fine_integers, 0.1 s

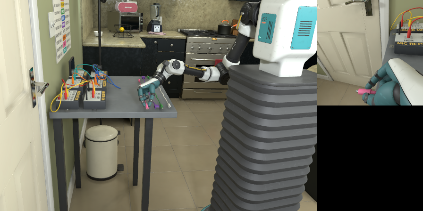R 477 -225 892, 12 68 -73, 99 -16 1, 0, tips 14 37 125, 16 58 126, 7 45 63, -10 42 56, -22 42 51. Base. Camera 824 961 1338, -30 -89 -34, -95 30 6
47704,-22536,89184,-19399,-16507,-7802,0,1421,3666,12460,1600,5782,12600,670,4522,6287,-1050,4228,5594,-2155,4244,5098,0,0,0

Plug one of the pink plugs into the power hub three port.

47795,-23198,92505,-20109,-17354,-6816,0,1613,5018,12011,1800,4382,12150,668,4519,6269,-1050,4328,5594,-2155,4144,5098,-4,-8,0
